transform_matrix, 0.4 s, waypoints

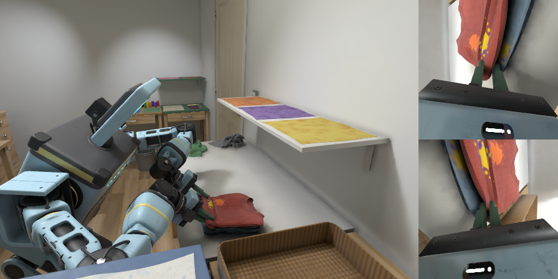R 528 -97 67, 72 26 -64, 64 10 76, 8. L 503 33 65, 77 -1 -63, -63 -11 -77, 20. Base. Camera 561 -787 598, -4 94 -33, 100 3 -1
right matrix: -0.265 0.636 0.725 0.528 0.960 0.102 0.262 -0.097 0.093 0.765 -0.637 0.067; gripper: 0.008
left matrix: 0.057 -0.630 0.775 0.503 -0.994 -0.107 -0.014 0.033 0.092 -0.769 -0.632 0.065; gripper: 0.020
base: 0.000 0.000 0.000

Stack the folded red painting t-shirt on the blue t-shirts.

right matrix: -0.266 0.636 0.724 0.521 0.960 0.104 0.261 -0.098 0.090 0.764 -0.638 0.076; gripper: 0.035
left matrix: 0.060 -0.635 0.770 0.495 -0.994 -0.112 -0.014 0.032 0.095 -0.765 -0.637 0.074; gripper: 0.036
